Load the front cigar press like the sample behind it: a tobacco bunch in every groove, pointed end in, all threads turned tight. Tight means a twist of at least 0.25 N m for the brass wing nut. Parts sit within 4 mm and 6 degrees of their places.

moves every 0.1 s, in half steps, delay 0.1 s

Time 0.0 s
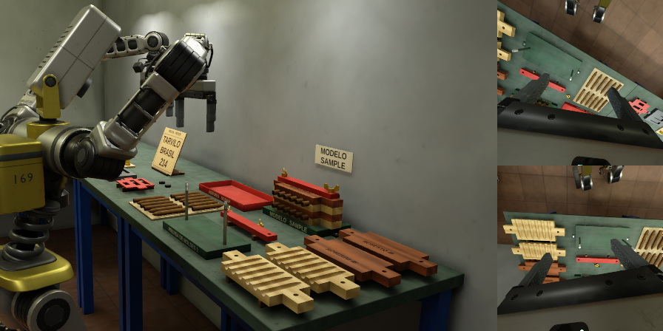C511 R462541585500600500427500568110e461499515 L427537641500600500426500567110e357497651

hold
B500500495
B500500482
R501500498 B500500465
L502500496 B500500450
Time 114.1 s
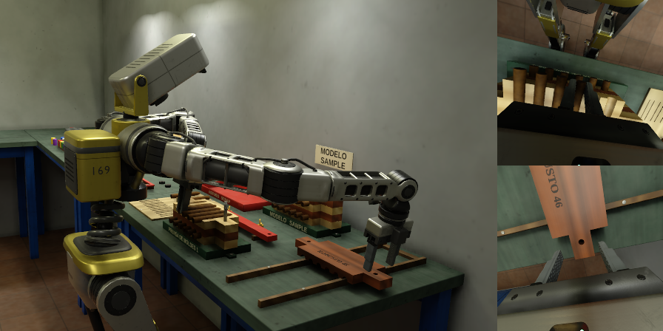C511 R580617541489598517585500552068e516559514 L449610622483598491448499586024e440549697

hold
L500492500
L500474500
L504464505500498500500
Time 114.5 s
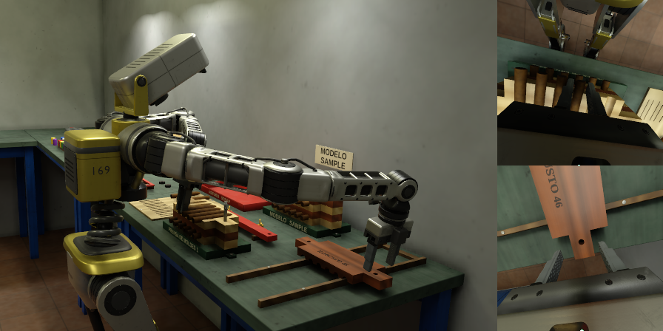C511 R580617541489598517585500552068e516559514 L449607622483598491448499585024e440547697

L508466513500494500500
L524478532500486500500
L546490556500474500500
L548502578500460500506
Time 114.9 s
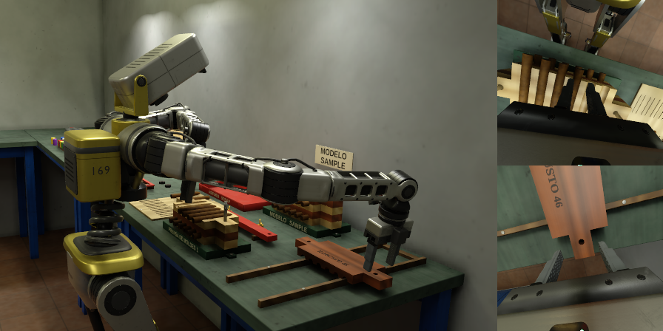C511 R580617541489598517585500552068e516559514 L455602629485598489439500579024e434545702

L538512592500442500500e418502548
L525518605500426500500
L516518614500412500500
L511520620500402500500
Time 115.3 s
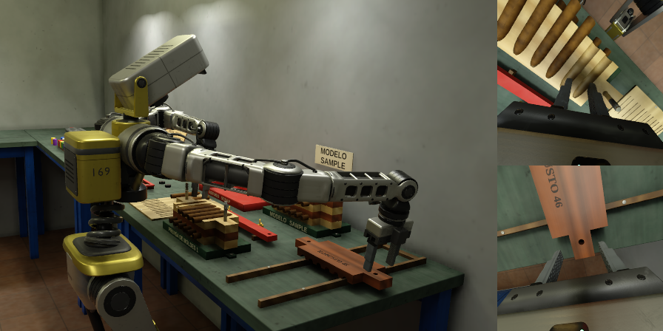C511 R580617541489598517585500552068e516559514 L461605652493598482406500535030e413547712

L508524622501400498500
L505524623503400500500
L503522622502402501500e422504504
L501522620500402500500e431504501
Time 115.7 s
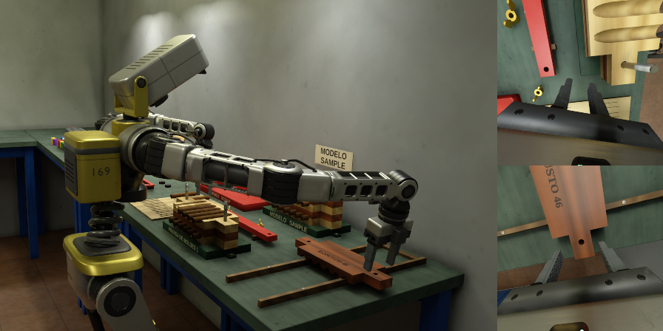C511 R580617541489598517585500552068e516559514 L462610680507598482409499460030e391550715

L500520619501400498500e442504496
L497522620502400501500
L496522621502400501500
L496522621500400500500
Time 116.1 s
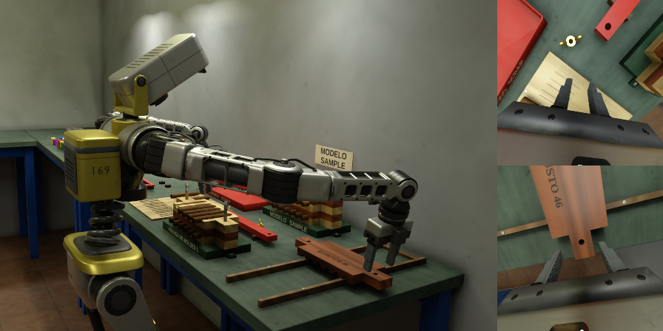C511 R580617541489598517585500552068e516559514 L462615706517598492463499407030e381551715

L494522620501402498500
L494520610503408500500
L491516596502420501500
L495512574500438500500
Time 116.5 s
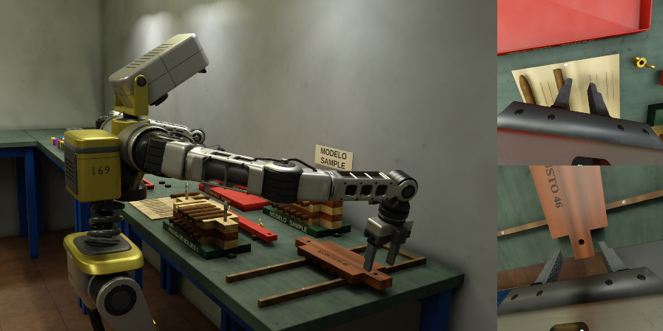C511 R580617541489598517585500552068e516559514 L460620731518598505531500405030e381553715

L498510552500456500500
L498506530500474500500e510496502
L499502512503488500500
hold
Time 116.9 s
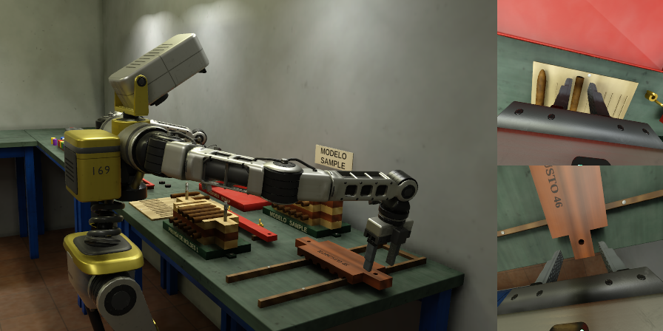C511 R580617541489598517585500552068e516559514 L460621739517598510552500415030e383553715

hold
L500500500500502500500
hold
hold
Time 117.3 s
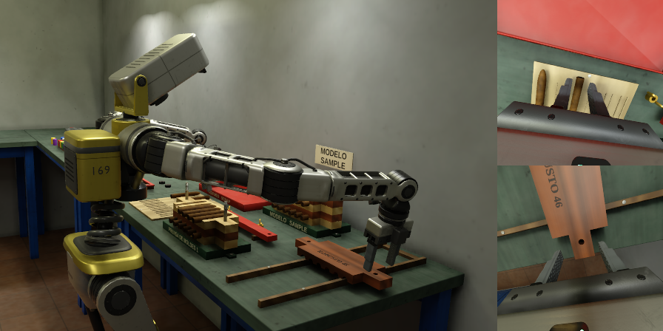C511 R580617541489598517585500552068e516559514 L460621739517598510552500415030e383553715

L500516500
L500534500
L500542500
L500538500
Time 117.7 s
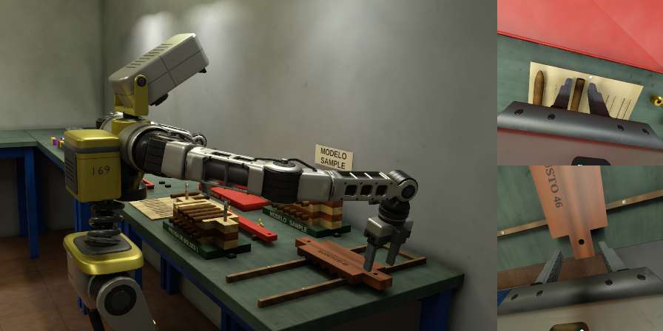C511 R580617541489598517585500552068e516559514 L460628739516598510552500414030e384554715

L500522500
L500508500500500500485
hold
hold
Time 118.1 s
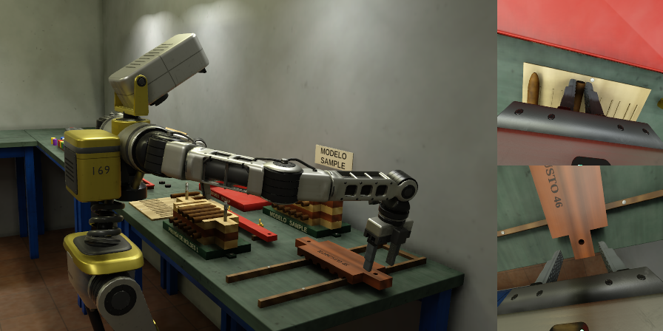C511 R580617541489598517585500552068e516559514 L460630739517598510552500414017e384555715

hold
L500496500
L500484500
L501470498500502500500
L503464492500508500500
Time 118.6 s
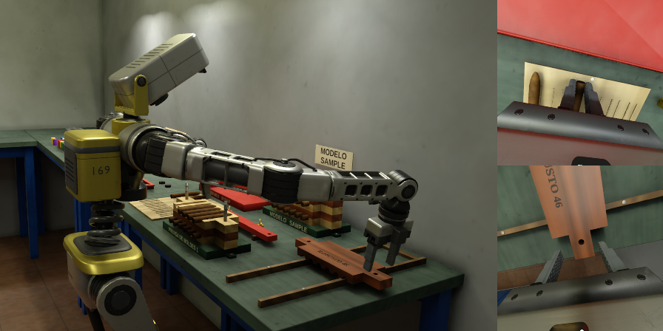C511 R580617541489598517585500552068e516559514 L460628739516598510552500414017e384554715

L504466483500518500500
L512466462500538500500
L517462441500560500500
L522458420500578500500
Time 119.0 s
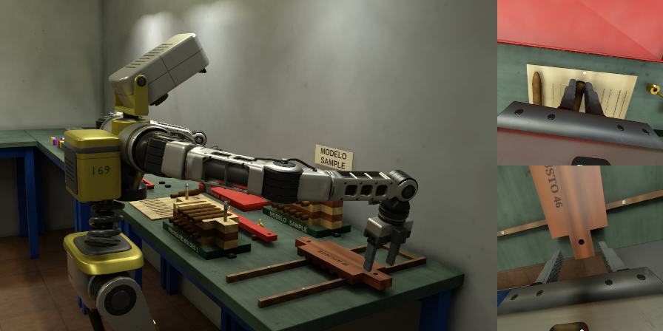C511 R580617541489598517585500552068e516559514 L462620733518598506532500405017e382553715

Re498500499 L524458409500592500500e512484501
L526458403499598502500
L524460402499598502500
L520462402498598499500
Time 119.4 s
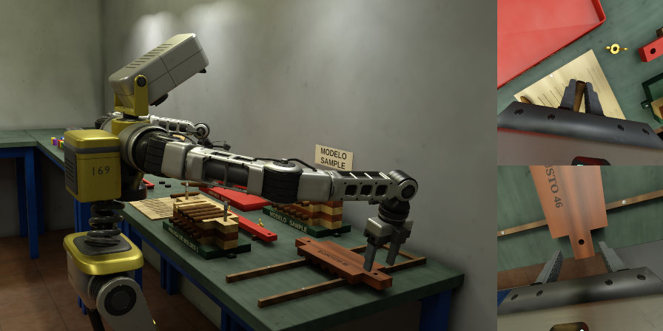C511 R580617541489598517585500552068e516559514 L467610712517598493463500407017e386550715

L514462400498598499500
L507466395500598500500
L501470391500596500500e550484498
L488472387500596500500e549478495
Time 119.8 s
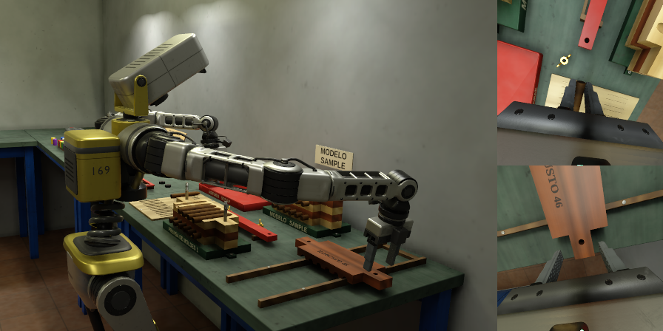C511 R580617541489598517585500552068e516558514 L469602689508598483409500458017e396547715

L476476384499596502500
L464484380499590502500
L454488380500584500500
L443496385500578500500
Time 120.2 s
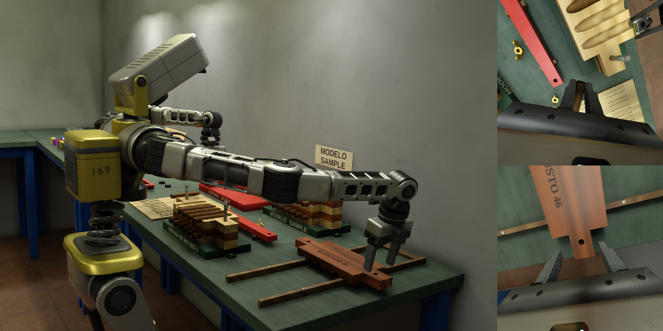C511 R580617541489598517585500552068e516559514 L463598663495598482404500527017e408545713

L440502387499572502500
L440512390499568502500e576492475
L443522397497562500500
L456536423497546500500
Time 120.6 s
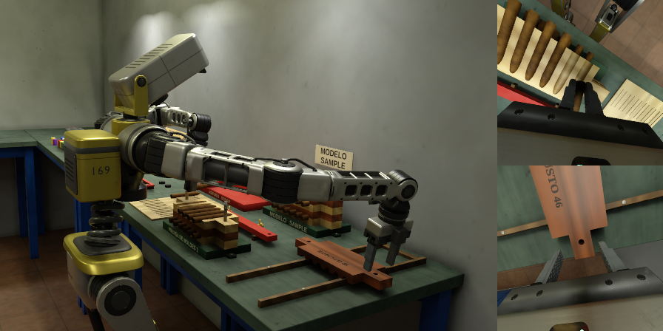C511 R580617541489598517585500552068e516559514 L449599639486598488433499574017e424544707

L475546451499528502500
L489544478500512500500
L497536493
L500520500
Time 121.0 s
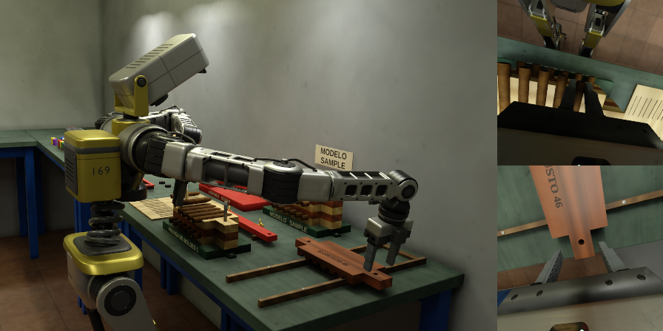C511 R580617541489598517585500552068e516559514 L444608629483598491448499586017e432549703

hold
hold
L500500500500500500507
hold
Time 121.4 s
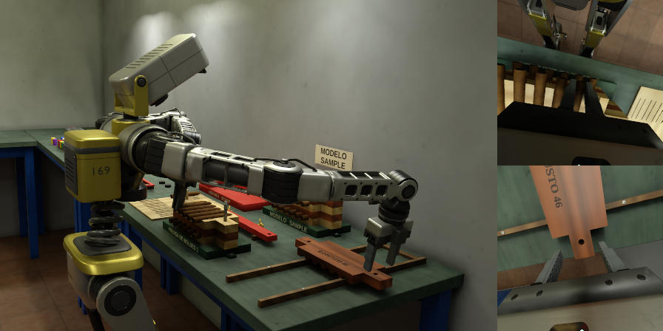C511 R580617541489598517585500552068e516559514 L444610630484598491448500585024e432550703

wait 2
L500498500
L500484500
L499468502
L495456514
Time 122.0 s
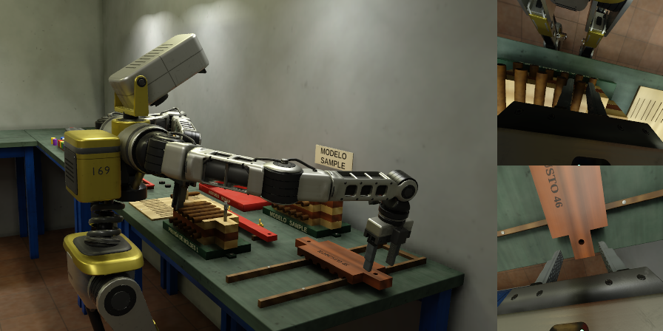C511 R580617541489598517585500552068e516559514 L444607630484598491448500585024e431548703

L488452531
L474462562
L461476595502500501506e376492548
L454488612503500502500e354502542
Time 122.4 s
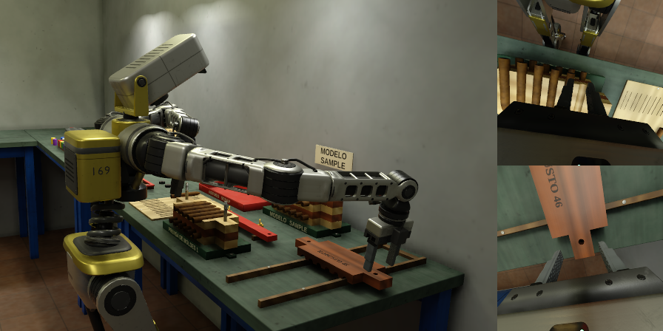C511 R580617541489598517585500552068e516559514 L440598640484598491448500585028e413544711

L452498618e344514525
L458508620503500502500
L466516622
L474522625503500502500
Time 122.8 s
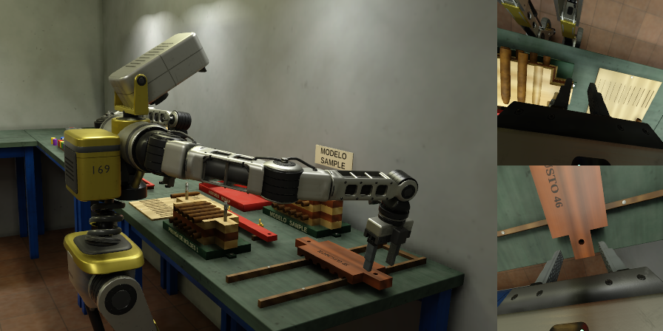C511 R580617541489598517585500552068e516558514 L431598666483598492448498585030e380548714

L478528626505500503500
L484532625
L489536624503502502500
L491538625503502502500
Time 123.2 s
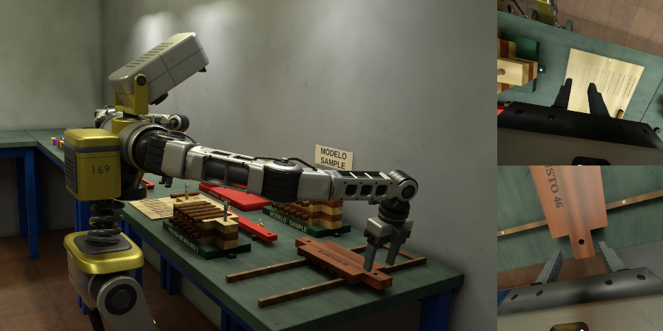C511 R580617541489598517585500552068e516558514 L426605696481598493448496585030e365551711

L494540625
L496542624504500501500
L498544623506500502500
L499542616
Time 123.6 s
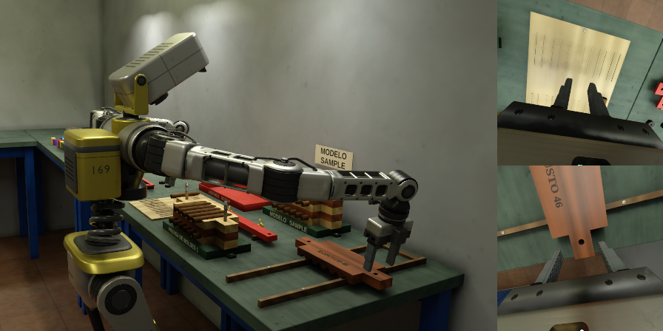C511 R580617541489598517585500552068e516558514 L425613720481598495448494585030e366552711

L501540603
L502530577
L502520550504500501500
L503512524
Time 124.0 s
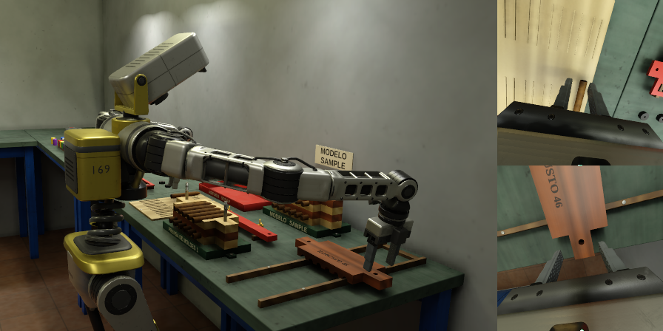C511 R580617541489598517585500552068e516558514 L425620740480598496448493585030e372554713

hold
hold
L500500500
hold
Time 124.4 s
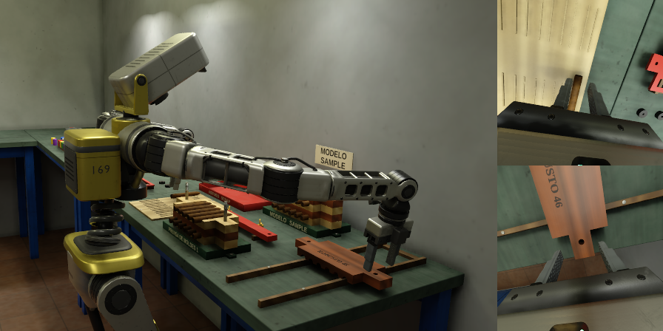C511 R580617541489598517585500552068e516558514 L426621741480598497448492585030e373554713

hold
L500516500e505496503
L500534500
L500540500
L498540499
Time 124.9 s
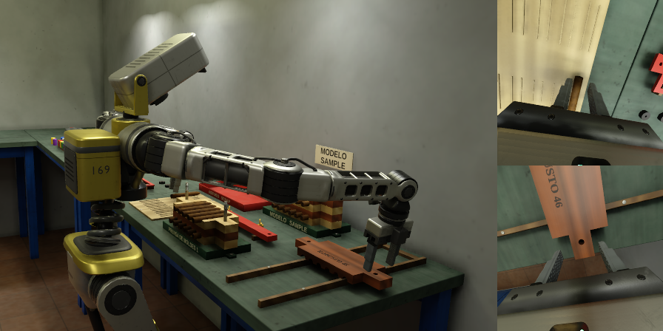C511 R580617541489598517585500552068e516558514 L426626741480598497448492585030e374555713

L498524499
L498508499500500500485
L500500500
hold
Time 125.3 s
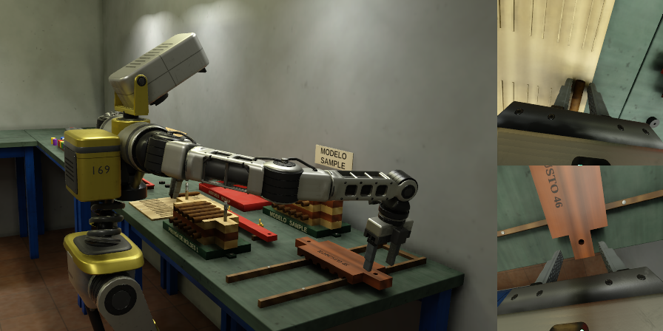C511 R580617541489598517585500552068e516558514 L425630741480598497448492585017e374555713

hold
L500496500
L500482500
L500466497
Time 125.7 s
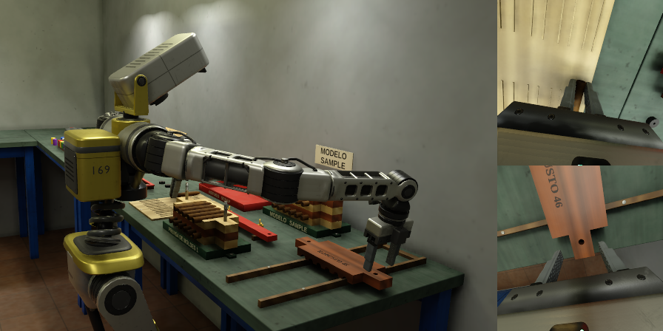C511 R580617541489598517585500552068e516558514 L425628741480598497448492585017e374555713

L504444481
L507426461
L509422431497500500500
L514428407
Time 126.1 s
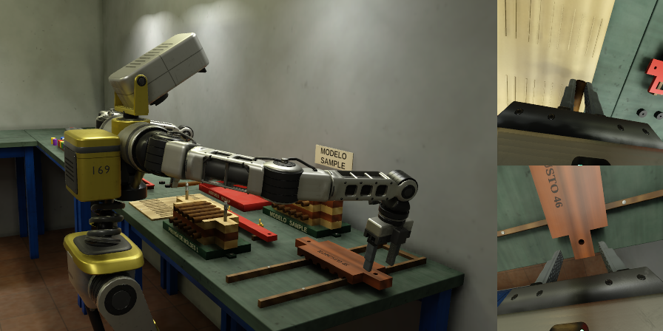C511 R580617541489598517585500552068e516558514 L427614732480598497448492585017e369552712

L515436394498500499500
L516442389497500498500
L516448387
L518452383
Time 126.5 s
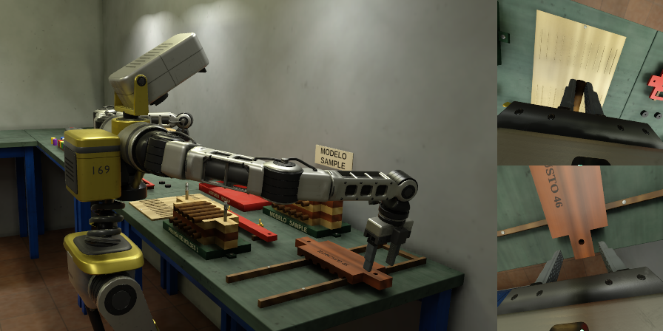C511 R580617541489598517585500552068e516558514 L430599705481598496448494585017e368551712

L519454382496500499500e533482508
L519456382e544476511
L519460379496498499500
L520464377496498499500
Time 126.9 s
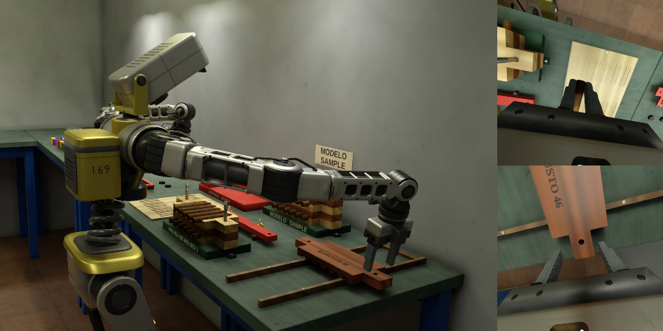C511 R580617541489598517585500552068e516559514 L434589679482598494448495585017e378546714

L518470376494500498500
L519480374e599466501
L519496374496500499500e613464491
L520516377496500499500e620474481
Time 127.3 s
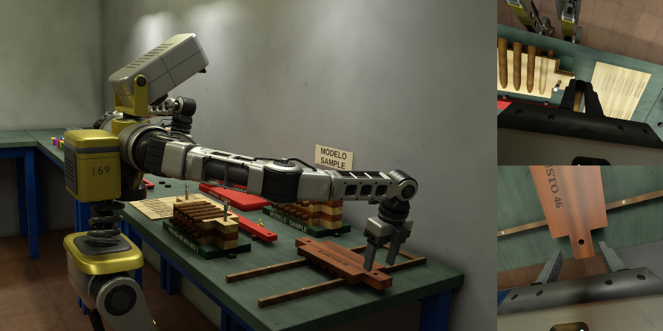C511 R580617541490598517585500552068e516559514 L437586655483598493448497586017e400539714

L517550395
L513578419496498499500
L508584450
L504576476
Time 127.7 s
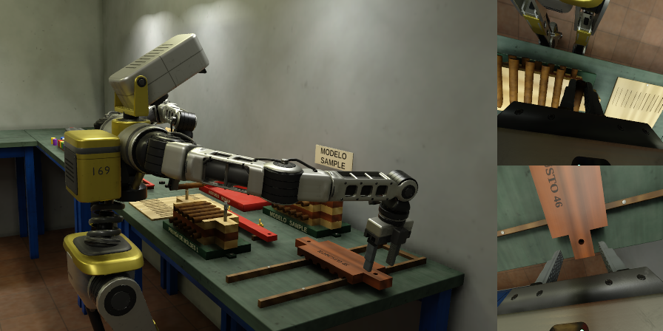C511 R580617541489598517585500552068e516559514 L440600638483598491448498585017e420543709

L501558491
L500538497
L501520498
hold
